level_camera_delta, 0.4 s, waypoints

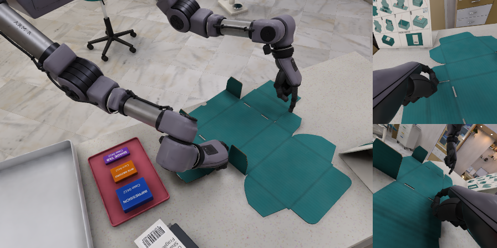R 30 727 470, 8 99 9, 82 -11 56, 0, tips 33 78 95, 27 114 120, 5 41 64, -11 37 59, -27 36 55. L 255 676 687, -38 92 -12, -77 -24 60, 0, tips 32 -78 94, 26 -110 122, 5 -40 64, -11 -37 59, -27 -36 55. Base. Camera 1487, -5 75 66, 100 6 0

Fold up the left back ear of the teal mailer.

R499506501499501502500t500500500i499494502m500500500r500500500l500499500 L522532517494498507500t500500500i500500500m500500501r500500500l500501500 B500500500
